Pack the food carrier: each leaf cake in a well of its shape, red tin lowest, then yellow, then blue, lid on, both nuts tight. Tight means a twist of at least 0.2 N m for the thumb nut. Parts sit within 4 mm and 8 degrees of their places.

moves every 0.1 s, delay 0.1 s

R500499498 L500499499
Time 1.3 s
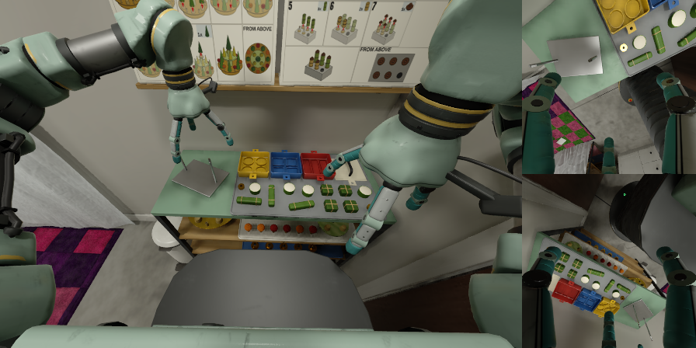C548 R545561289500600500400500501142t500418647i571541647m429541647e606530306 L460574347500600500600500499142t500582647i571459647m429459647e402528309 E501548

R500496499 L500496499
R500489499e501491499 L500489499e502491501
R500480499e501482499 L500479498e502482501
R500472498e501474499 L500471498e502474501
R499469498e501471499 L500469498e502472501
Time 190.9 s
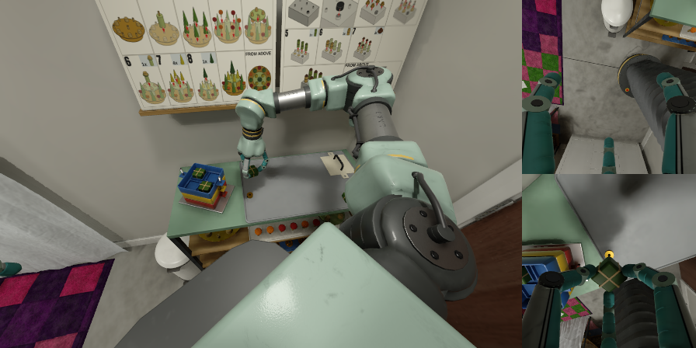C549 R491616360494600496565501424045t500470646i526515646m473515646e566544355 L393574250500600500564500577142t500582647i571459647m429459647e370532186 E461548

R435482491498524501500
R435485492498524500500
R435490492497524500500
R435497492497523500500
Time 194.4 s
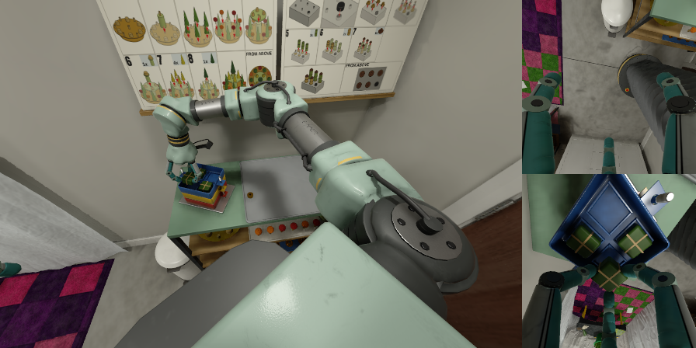C549 R436620354488599493501494400045t500470646i526516646m473515646e513552353 L393574250500600500564500577142t500582647i571459647m429459647e370532186 E461548

R502512499
R502506500
R504503501
R503501501502500498500
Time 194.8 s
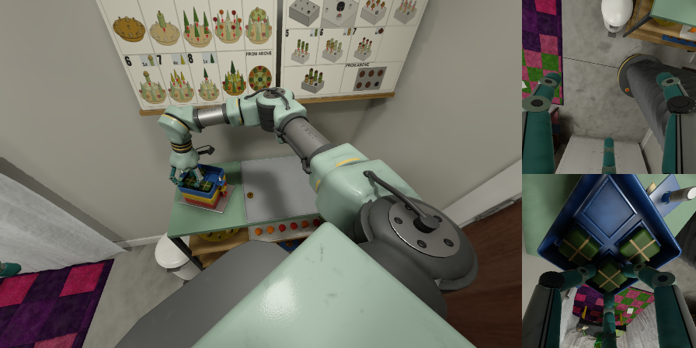C549 R436625354487599493501494400045t500470646i526516646m473515646e513555353 L393574250500600500564500577142t500582647i571459647m429459647e370532186 E461548

R501501499503500496500t500506498i491496497m509495497
R500501499503500496500t500502499i497499499m503498499
Rt500499500i501500500m499500500
Rt500498500i502501500m499501500
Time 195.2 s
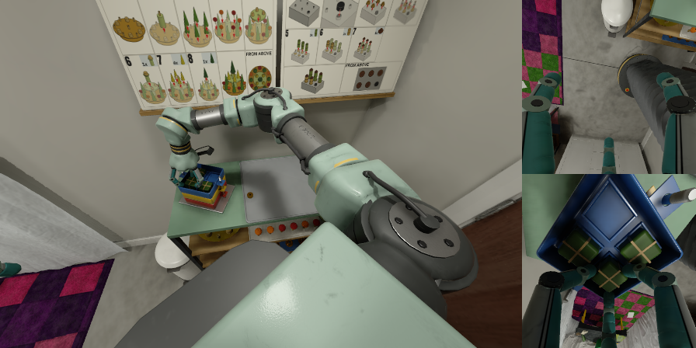C549 R436626354491599496501496400045t500470646i526516646m473516647e511555352 L393574250500600500564500577142t500582647i571459647m429459647e370532186 E461548

Rt500497500i503501500m498501500
hold
hold
Rt500498500i503501500m498501500
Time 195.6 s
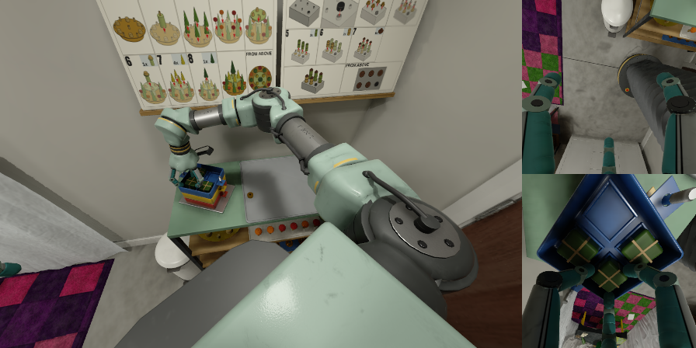C549 R436626354491600496501497400049t500468646i527516646m471517647e511554352 L393574250500600500564500577142t500582647i571459647m429459647e370532186 E461548

Rt500494500i506503500m496502500
R501498499t500493501i508504501m494503500
R502496499t500492501i509504501
R502490500t500492501i509504501m493503500
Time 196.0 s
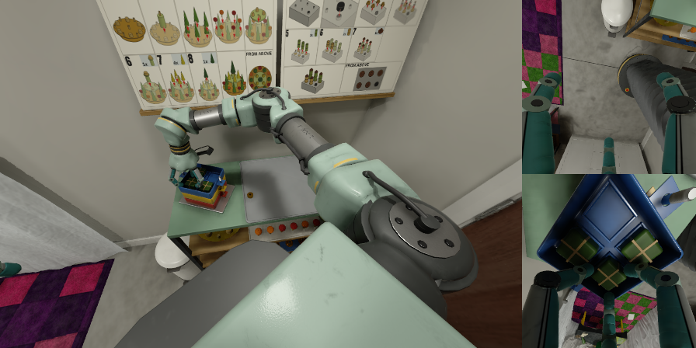C549 R436626354491600496501497400052t500466646i529517646m470517646e511554352 L393574250500600500564500577142t500582647i571459647m429459647e370532186 E461548

R502484500t500493501m493504501
R501477500t500493501i508504502
R502475499t500498500m501500500
R502481499t500503500i498499500
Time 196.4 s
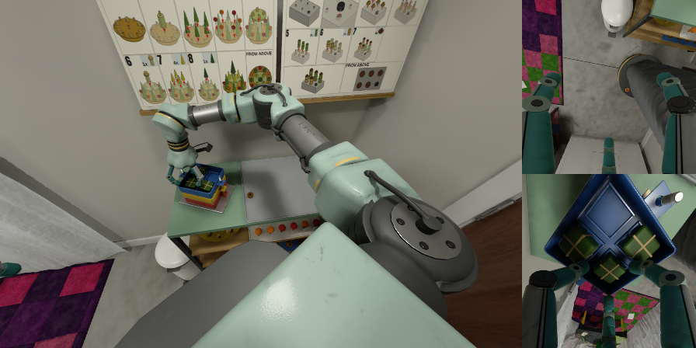C549 R436622354491600497501497400067t500458647i536521647m464521647e511552352 L393574250500600500564500577142t500582647i571459647m429459647e370532186 E461548

Ri496498500
Ri495498499m502499500
R501498500
hold
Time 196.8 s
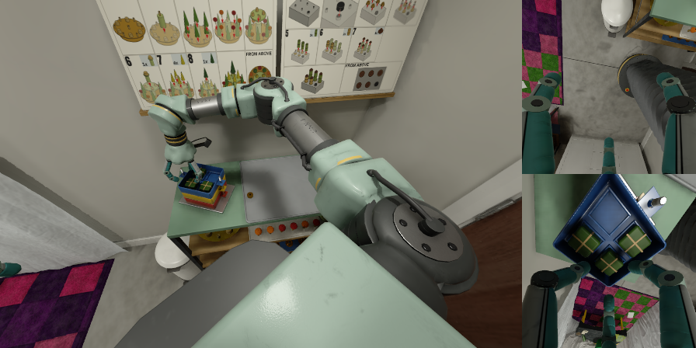C549 R436618354491600497501497400063t500461647i535520647m466520646e512549353 L393574250500600500564500577142t500582647i571459647m429459647e370532186 E461548

Rt500501500i499499500
hold
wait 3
R512498499500501499500t500502500i499499500m502499500
R525497499t500504499i495497499m504498499
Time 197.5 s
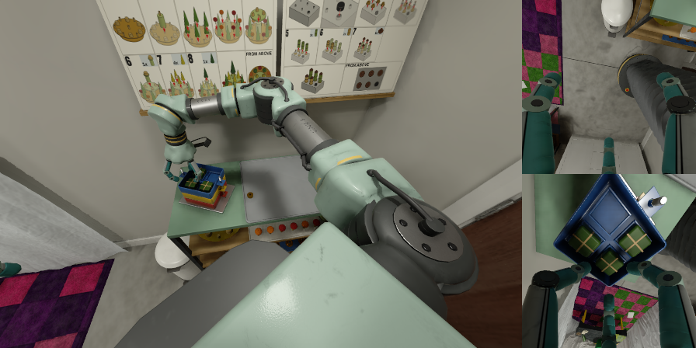C549 R436617354491600496501497400060t500462647i533519647m467519646e512549353 L393574250500600500564500577142t500582647i571459647m429459647e370532186 E461548

R545494500t500502500i499499500m502499500e538493511
R559493500500501500500e553490512
R569494500500501499500t500499500e561491511
R572498499
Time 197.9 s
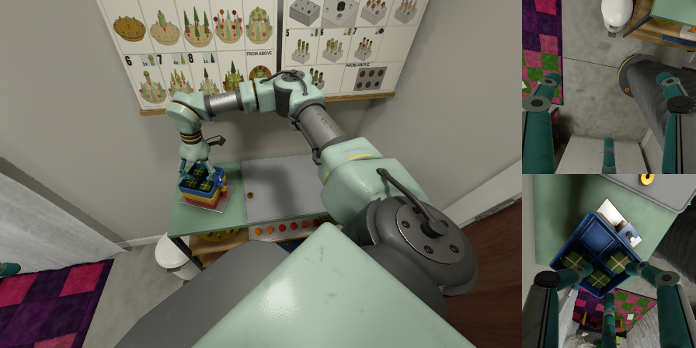C549 R449616354492600497500497400055t500465647i530517646m469518646e524546356 L393574250500600500564500577142t500582647i571459647m429459647e371532186 E461548

R572501499500501498500
R572506499500502498500
R571509498
R571510499500502499500
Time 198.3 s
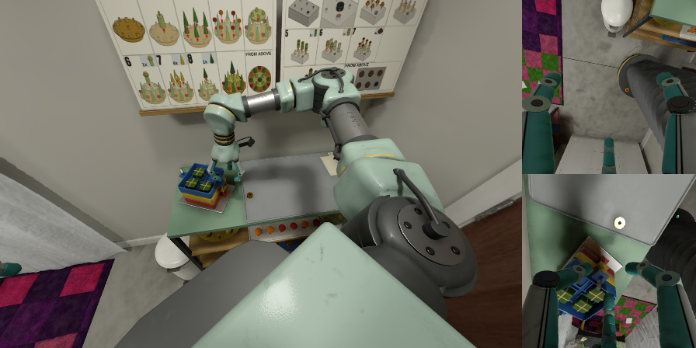C549 R476617354494600497498497400056t500464647i531518647m469518646e546546358 L393574250500600500564500577142t500582647i571459647m429459647e370532186 E461548

R571511499500501499500
R571512499500501498500
R570511498500501498500
R570511498500502498500
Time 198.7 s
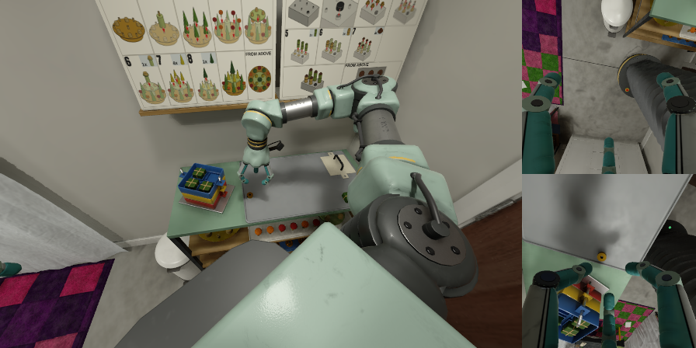C549 R501621354495600498497498400056t500464647i531518647m469518646e570548354 L393574250500600500564500577142t500582647i571459647m429459647e370532186 E461548

R570511498
R570512499
R570512498501501498500
R570512499
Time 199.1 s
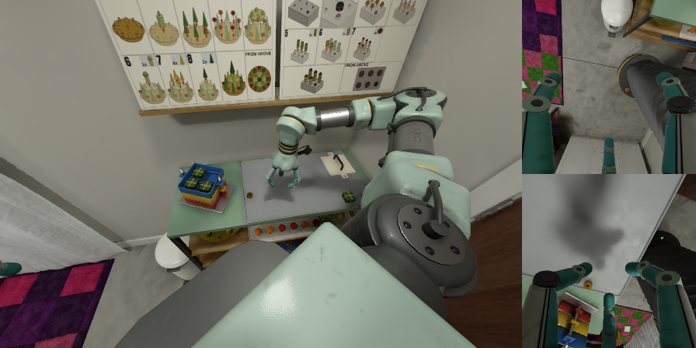C549 R525626354496600498495498400056t500464647i531518647m469518646e592551343 L393574250500600500564500577142t500582647i571459647m429459647e370532186 E461548

R570511498501502498500
R570511498
R570511498500502498500e540508451
R570511499
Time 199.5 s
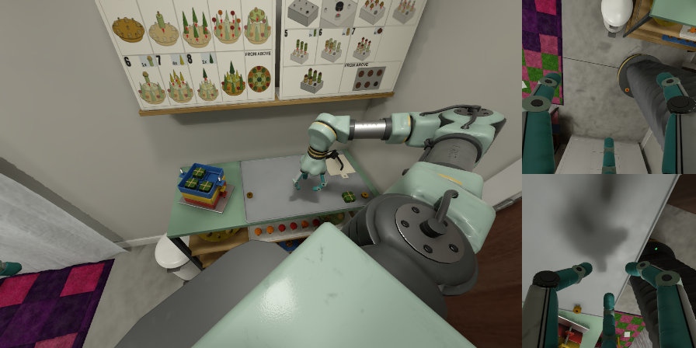C549 R549630354497600499493499400056t500464647i531518647m469518646e611554327 L392574250500600500564500577142t500582647i571459647m429459647e369532186 E461548

R570512499
R570512499501501499500
R568511498501502498500
R564510498e516501465
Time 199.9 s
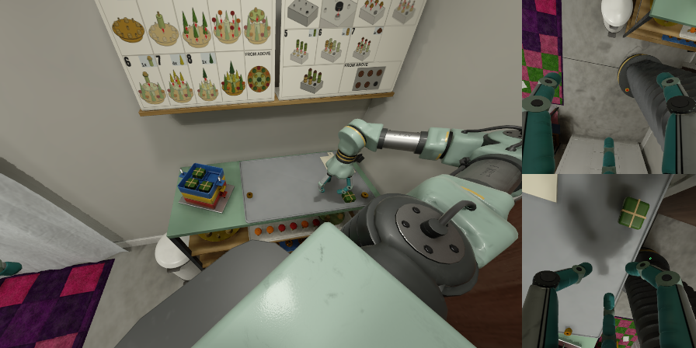C549 R574635354498600499492499400056t500464647i531518647m469518646e622556310 L392574250500600500564500577142t500582647i571459647m429459647e369532186 E461548

R555508498e512503471
R544506499501501499500e509503477
R531504499e505501486
R521503499
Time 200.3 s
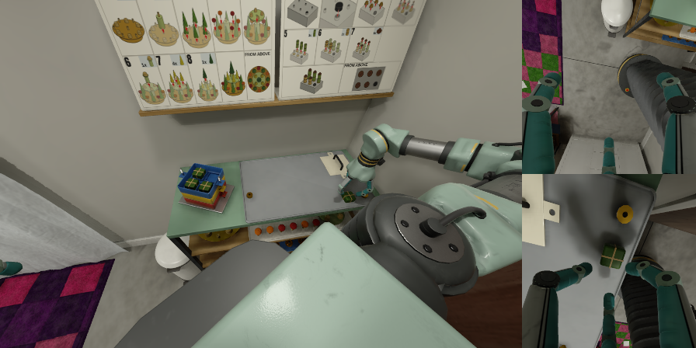C549 R592638354500600500490500401056t500464647i531518647m469518646e627556298 L392574251500600500564500577142t500582647i571459647m429459647e369532186 E461548

R511501499
hold
hold
hold
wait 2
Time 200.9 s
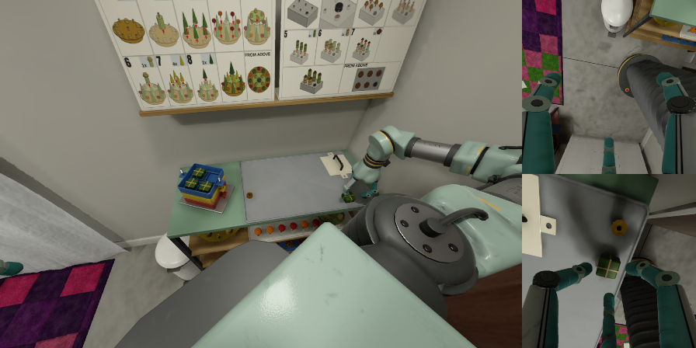C549 R596639354500600500490500401056t500464647i531518647m469518646e628557296 L392574251500600500564500577142t500582647i571459647m429459647e369532186 E461548

R499498498
R498498498
hold
hold
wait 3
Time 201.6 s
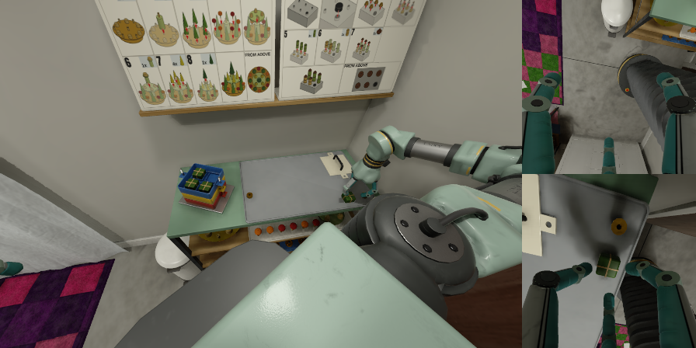C549 R596639354500600500490500401056t500464647i531518647m469518646e628557296 L392574251500600500564500577142t500582647i571459647m429459647e369532186 E461548

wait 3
R500511499
R500523499
R501527499
R501522499
R500513499
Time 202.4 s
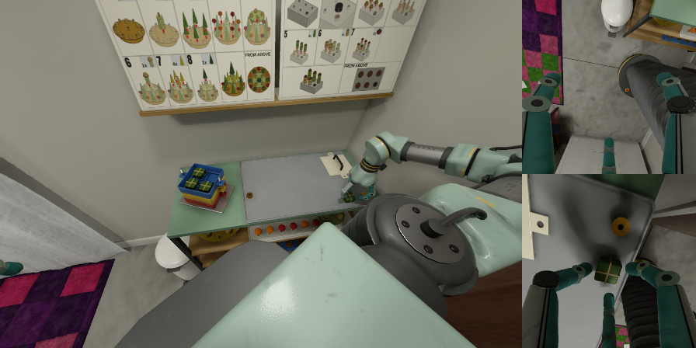C549 R596645354500600500490500401056t500464647i531518647m469518646e628558298 L392574251500600500564500577142t500582647i571459647m429459647e369532186 E461548

hold
hold
Rt500504500i496498500m503498500
Rt500505500m504498500
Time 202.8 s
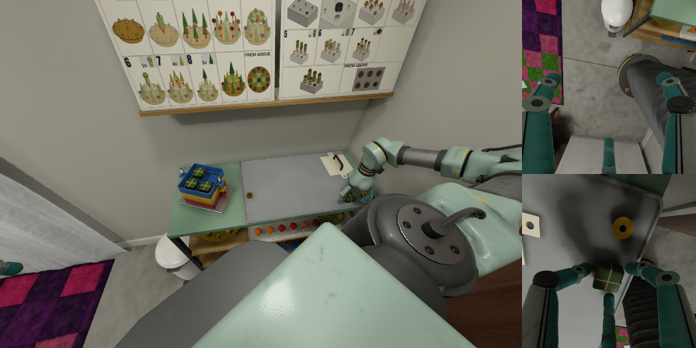C549 R596649354500600500490500401056t500464647i531518647m469518646e627558299 L392574251500600500564500577142t500582647i571459647m429459647e369532186 E461548

Ri495498500m504498500
Rt500505500i495498500m504498500
Rt500499500i499500500m501499500
Rt500503499i496497498m504498499
Rt500506498i491494497m508495497
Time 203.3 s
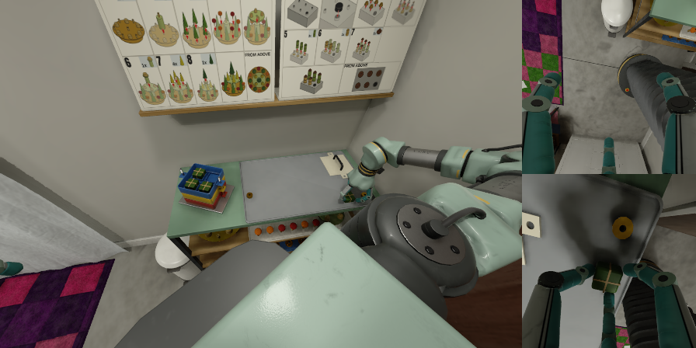C549 R596649354500600500490500401048t500469647i528516647m472516647e627558299 L392574251500600500564500577142t500582647i571459647m429459647e369532186 E461548

Rt500510497i488493496m511494496
hold
hold
R497491499500499500500
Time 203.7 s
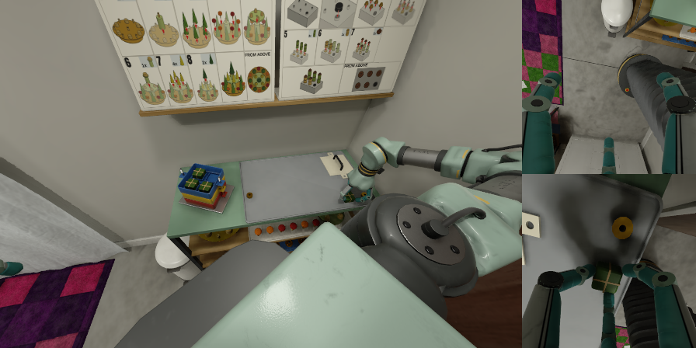C549 R596649354500600500490500401045t500470646i527515646m473515646e627559299 L392574251500600500564500577142t500582647i571459647m429459647e369532186 E461548

R491484499500498500500
R474480501500494499500e497498509
R456480502501490499500
R442481504501486499500
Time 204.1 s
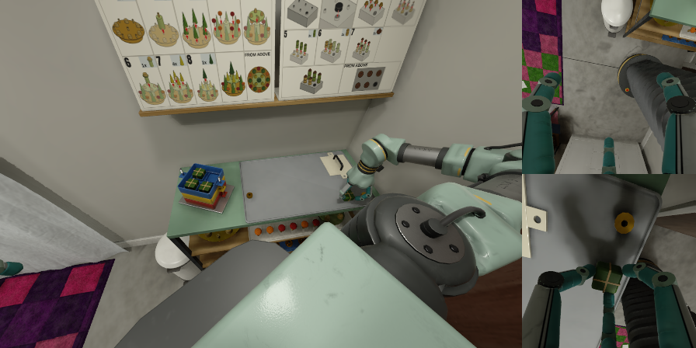C549 R593645354500600500492500400045t500470646i526515646m473515646e627557300 L392574251500600500564500577142t500582647i571459647m429459647e369532186 E461548

R436481504501485499500
R434482504500485499500
R435482504500485498500
R435482504500485498500
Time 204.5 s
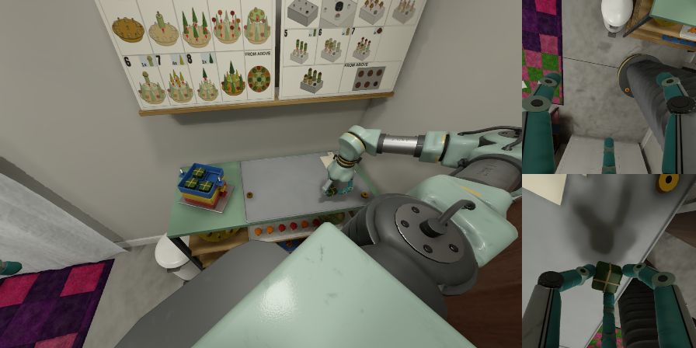C549 R572639356502600501509501400045t500470646i526515646m473515646e621556312 L392574251500600500564500577142t500582647i571459647m429459647e369532186 E461548

R435482503501485499500
R435482503501484499500
R435482503500485499500
R435481504500485499500e447490548
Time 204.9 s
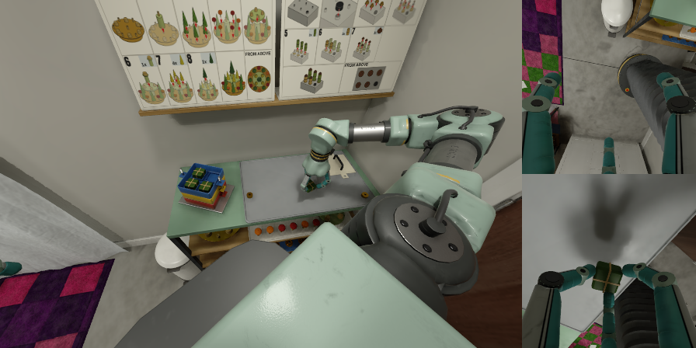C549 R552634357504600502525501403045t500470646i526515646m473515646e609554329 L392574250500600500564500577142t500582647i571459647m429459647e369532186 E461548

R435481504500485499500e443489543
R435481504500485499500e438486540
R435482504500484498500
R435482504500485498500
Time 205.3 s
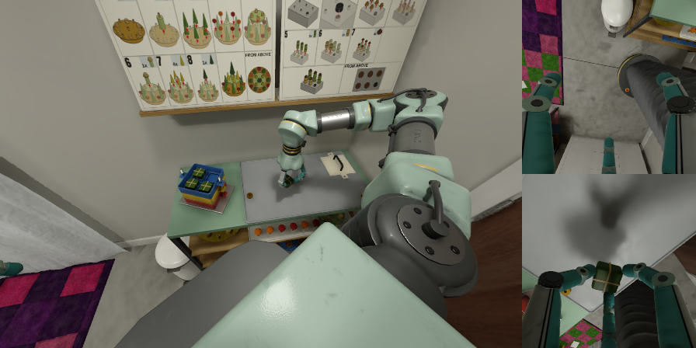C549 R526628359505600503545500411045t500470646i526515646m473515646e590551344 L392574250500600500564500577142t500582647i571459647m429459647e369532186 E461548

R435481504500485498500
R435482504500485499500i490493496m511496496
R436482504500484499500
R436482503500485499500
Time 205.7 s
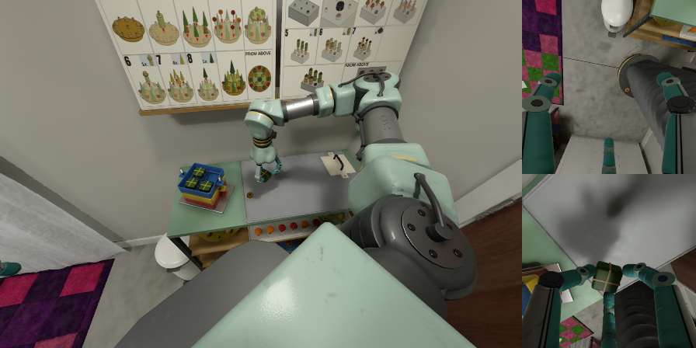C549 R504621361507600504560499420045t500470646i526515646m473515646e568546354 L393573250500600500564500577142t500582647i571459647m429459647e370532186 E461548

R436482504500485498500
R435482504500485498500
R435482504500485498500
R438483503500485499500
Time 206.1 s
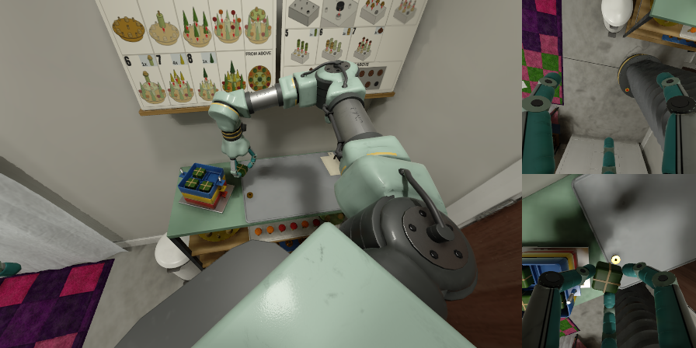C549 R481616363509599505574497433045t500470646i527515646m474516646e545541357 L393574250500600500564500577142t500582647i571459647m429459647e370532186 E461548

R443487503500486499500m509495497
R454497503500489499500
R465507502500492499500
R478512501500495500500
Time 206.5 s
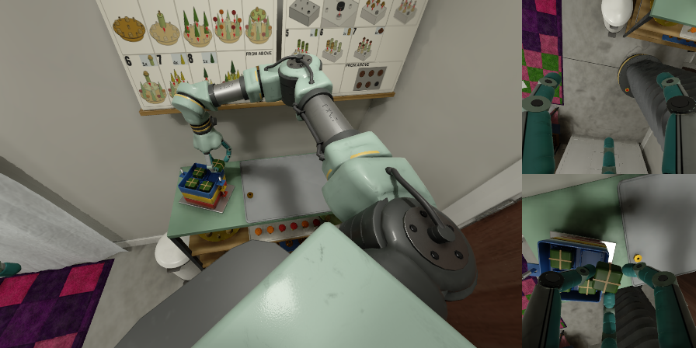C549 R461611364510599506584494446045t500470646i527515646m474516646e524538355 L393574250500600500564500577142t500582647i571459647m429459647e370532186 E461548

R487510501
R495505500500498501500
hold
hold
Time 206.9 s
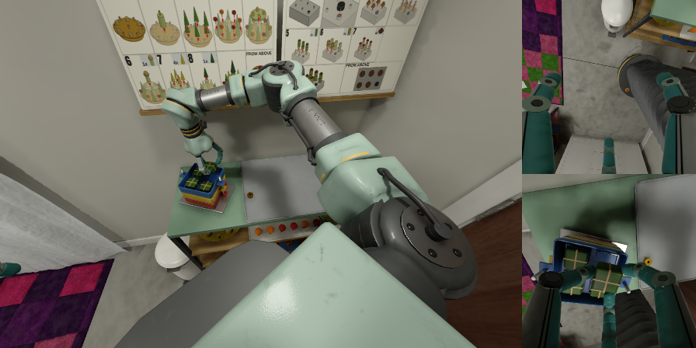C549 R454615364510599506586494450045t500470646i527515646m474515646e517541354 L393574250500600500564500577142t500582647i571459647m429459647e370532186 E461548

hold
R501499500
hold
hold
hold
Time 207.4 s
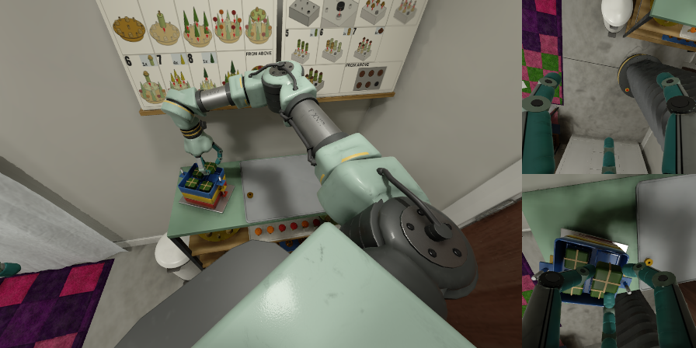C549 R454616365510599506587494451045t500470646i527515646m474515646e517541354 L393574250500600500564500577142t500582647i571459647m429459647e370532186 E461548

hold
R503498499
hold
R503499500i488494496m509494497
hold
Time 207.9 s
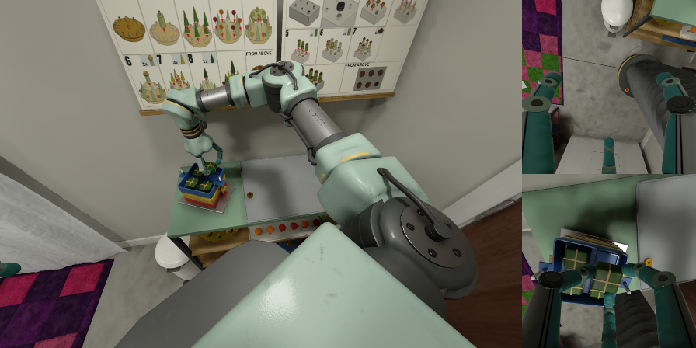C549 R454616364510599506587494451045t500470646i527515646m474515646e517541354 L393574250500600500564500577142t500582647i571459647m429459647e370532186 E461548

R502499500
hold
hold
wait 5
R502507500501499500500
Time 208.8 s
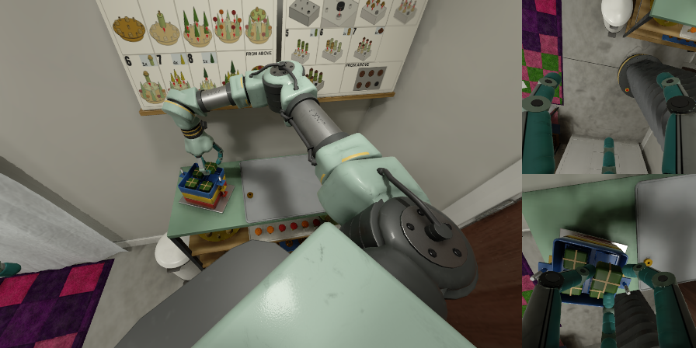C549 R455616365510599506587494451045t500470646i526515646m473515646e518541354 L393574250500600500564500577142t500582647i571459647m429459647e370532186 E461548

R502515501502498500500
R502521501i489493496m510496497
R501520500
R502517499
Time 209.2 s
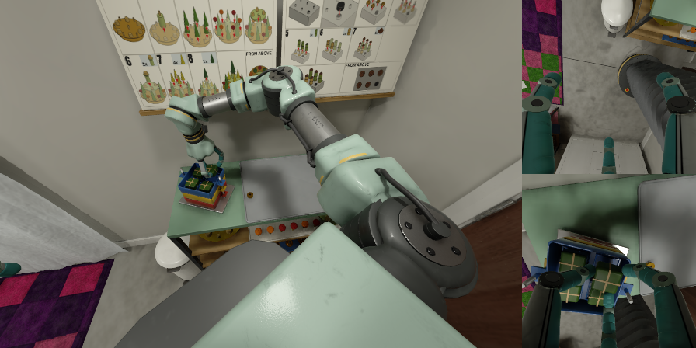C549 R455621365510599508588495452045t500470646i527515646m473515646e517544354 L393574250500600500564500577142t500582647i571459647m429459647e370532186 E461548

R501512499
R500507499
R499503498
R500501498499500502500
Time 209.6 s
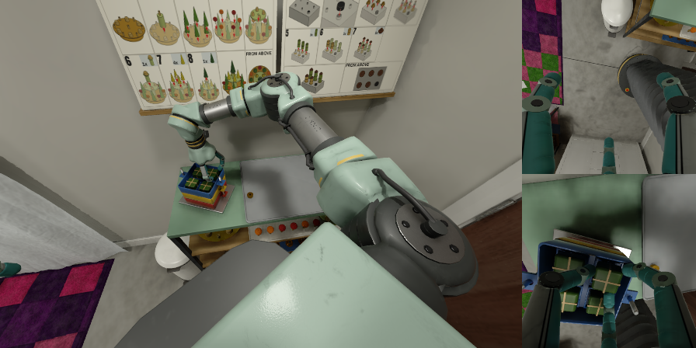C549 R455625365510599508588495452045t500470646i527515646m474515646e517547354 L393574250500600500564500577142t500582647i571459647m429459647e370532186 E461548

R502501499498500504500t500506498i492495497m507496498
R503501500498500504500t500502499i497498499m502499499
Rt500499500i501500500m499500500
Rt500498500i502501500m498501500
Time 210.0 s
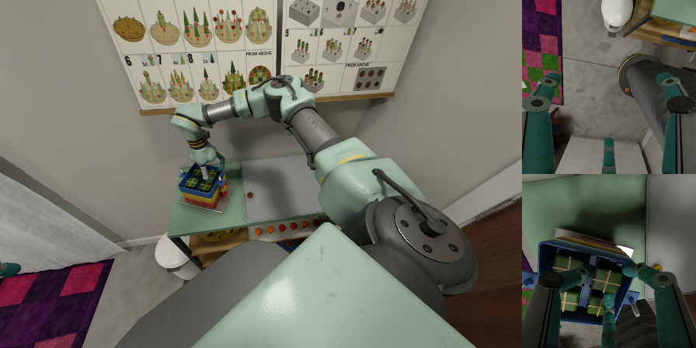C549 R454626365507600506588497452046t500469646i527516646m473516646e518548355 L393574250500600500564500577142t500582647i571459647m429459647e370532186 E461548

Rt500498500
Rm499501500
Rt500496500i504502500m497502500
R502498500t500495500i506503500m495504500
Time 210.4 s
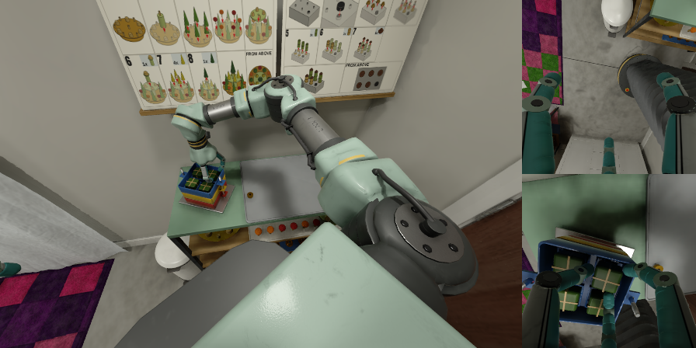C549 R454626365506600506588497452049t500467646i528516646m471516646e519549355 L393574250500600500564500577142t500582647i571459647m429459647e370532186 E461548

R502496500t500494500i507504500m494504500
R501490500t500494501i508504501m493504501
R501483500t500495501i508503501m494503501
R501476500t500495501i508504501m494503501
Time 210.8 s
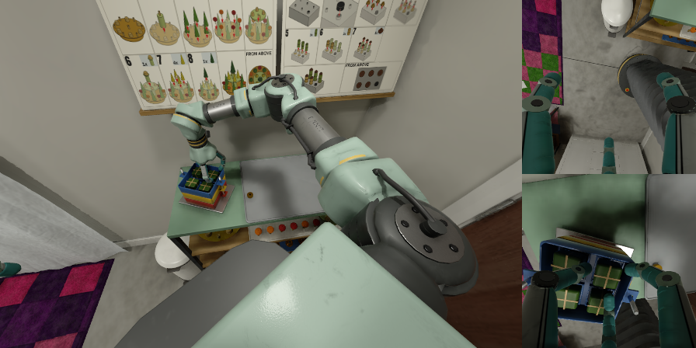C549 R454625365506600506588497452055t500464646i529518646m468518646e519548355 L393574250500600500564500577142t500582647i571459647m429459647e370532186 E461548

R501475499t500499500i502501500m499501500
R501482499t500502500i498499500m502499500
R502490499i497498500m503498500
Rm503498500
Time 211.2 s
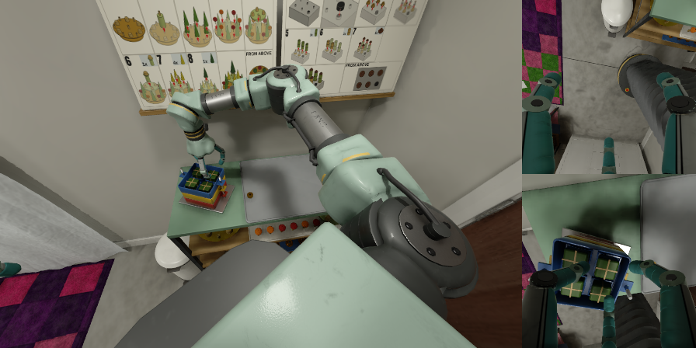C549 R454618365506600506588497452064t500461647i535520647m465520647e520543355 L393574250500600500564500577142t500582647i571459647m429459647e370532186 E461548

Ri498499500
hold
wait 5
R510495502500503501500t500504500i497498500m503498500
R521491504501506501500t500512500i490494500m510494500
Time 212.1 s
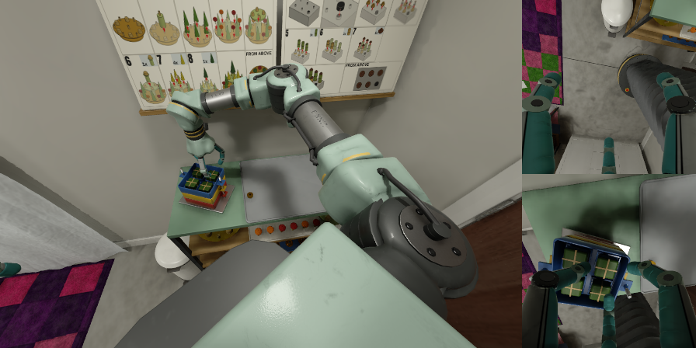C549 R455617365506600506588497452060t500462647i533519647m467519647e520543355 L393574250500600500564500577142t500582647i571459647m429459647e370532186 E461548

R539490509502511502500t500513500i490494500m510494500
R554493512503515502500t500511500i490494500m510494500
R564500514503518503500t500504499i495498499m504498499
R567505515503519503500t500502500i497499500m502499500
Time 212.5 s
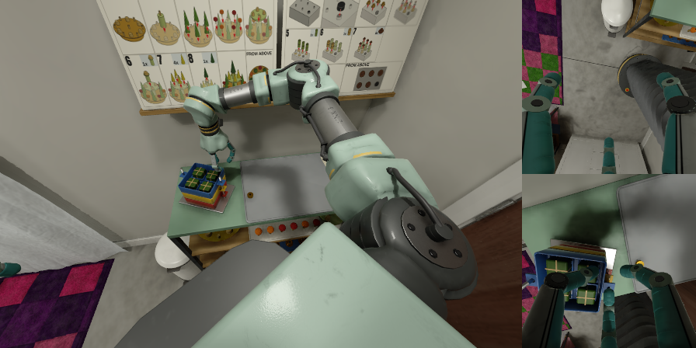C549 R468615368505600508580501440035t500476647i522513647m477513647e532541357 L393574250500600500564500577142t500582647i571459647m429459647e370532186 E461548

R567509515503519503500t500503499i497499499m503499499
R567510515503519503500t500506498i494496497m507496497
R567511515503519503500t500501500i499499500m501499500
R567510514503519503500t500503499i496497499m504498499
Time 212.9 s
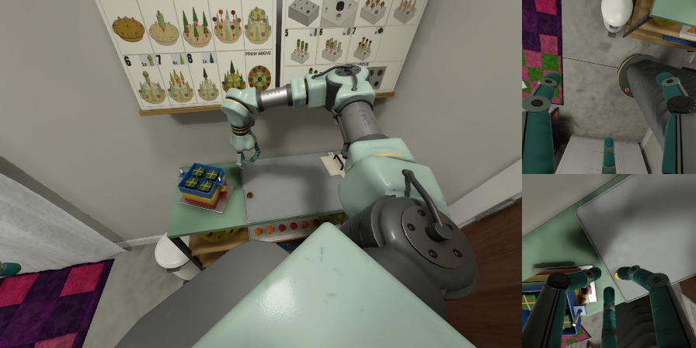C549 R491618374503599511564506424025t500480645i518511645m482511645e554544357 L393574250500600500564500577142t500582647i571459647m429459647e370532186 E461548

R567510514503519503500t500497501i502501502m498501502
R567510514503519504500i502501501
R567510515503519504500t500497501
R567510515504519504500
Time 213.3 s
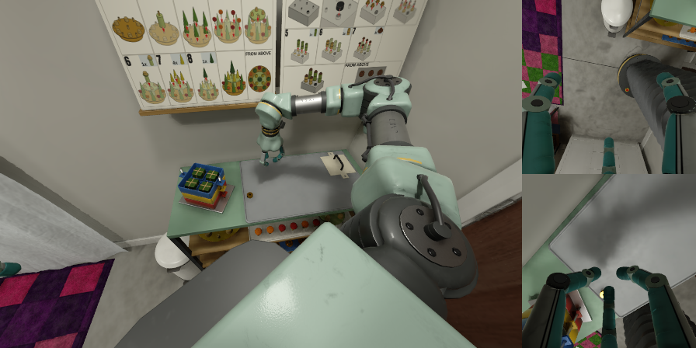C549 R514622379501599514545512411028t500478646i519511646m481511646e576548351 L393573250500600500564500577142t500582647i571459647m429459647e370532186 E461548

R567510515503519504500
R566510515503519504500
R566510514503519504500
R566510514503519504500
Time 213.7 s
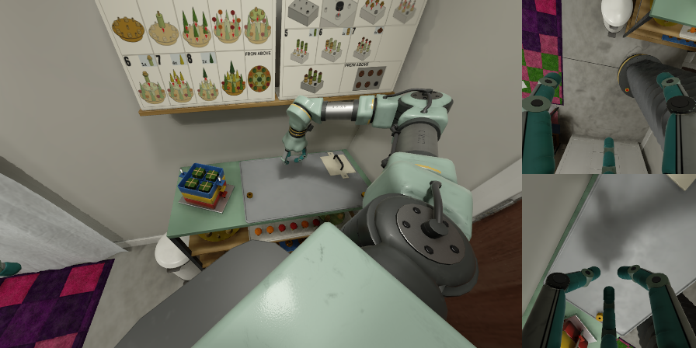C549 R537626385500599517523516404029t500477646i520511646m481511647e595552341 L393573250500600500564500577142t500582647i571459647m429459647e370532186 E461548

R566510514503519505500
R567510515503518505500
R567510515503518505500
R567509515503519505500
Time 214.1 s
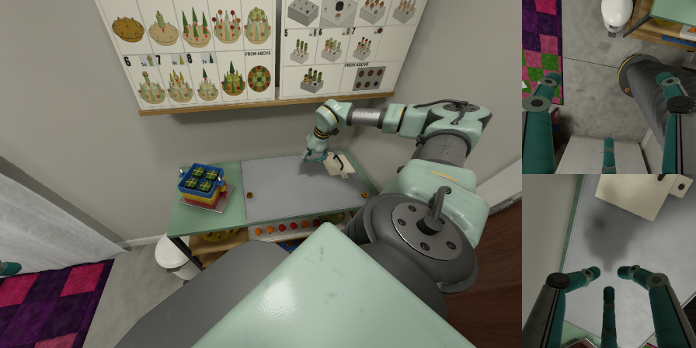C549 R560630391498598520500520402029t500477646i520511646m481511647e607553331 L392573250500600500564500577142t500582647i571459647m429459647e369532186 E461548

R566509514502519505500
R566509514502519505500e513504484 Le500499501
R563509514502518505500
R559509513503517505500
